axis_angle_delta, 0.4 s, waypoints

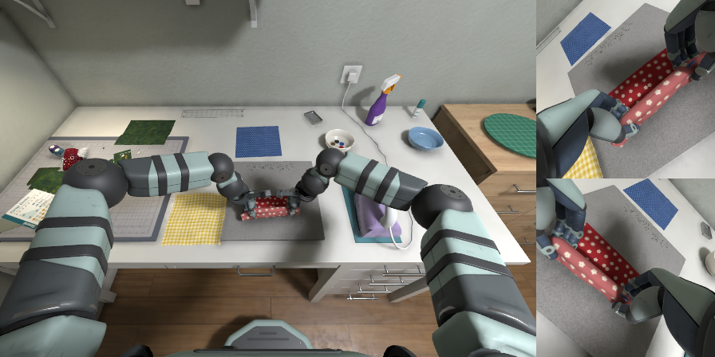R 498 -73 165, -39 17 -91, 92 4 -39, 6, tips 13 28 103, 18 47 105, 3 46 105, -10 44 102. L 491 48 165, -38 -22 -90, -92 -5 39, 6, tips 13 -28 104, 18 -47 105, 3 -46 106, -10 -47 102. Base. Head 0 52. Camera 131 0 815, 61 0 -79, 0 -100 0

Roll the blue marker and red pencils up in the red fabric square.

right position: 0.4 0.1 0.2; rotation: -0.03 1.00 0.01 9.0; gripper: 0.0; thumb: 0.1 1.4 -0.5; index: -0.1 -0.9 -0.3; middle: 0.1 -0.4 -0.2; ring: 0.0 -0.2 -0.1
left position: 0.4 -0.1 0.2; rotation: -0.06 1.00 0.00 8.4; gripper: 0.0; thumb: 0.0 -0.8 -0.2; index: 0.0 0.3 -0.1; middle: 0.0 0.4 -0.1; ring: -0.1 0.0 0.0
base: 0.0 0.0 0.0
